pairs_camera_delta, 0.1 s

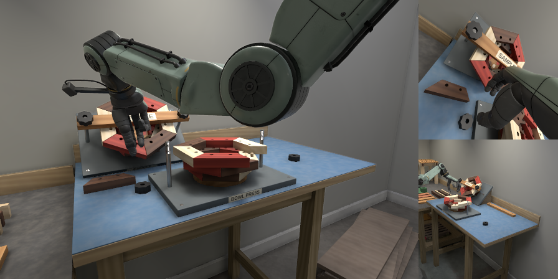R -209 16 654, 16 95 27, -15 -24 96, 57, tips 20 18 148, 31 94 150, 9 94 150, -13 49 79. Base. Camera 281, -1 -98 -22

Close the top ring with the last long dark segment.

position x=-47 y=+21 z=-6 rotation rx=-0.7 ry=-9.4 rz=-3.0 grip=-1 thumb thumb_x=+0 thumb_y=+0 thumb_z=+0 index index_x=+0 index_y=+0 index_z=+0 middle middle_x=+0 middle_y=+1 middle_z=+0 ring ring_x=+0 ring_y=+0 ring_z=+0 | base forward=+0 left=+0 turn_left=+0.0
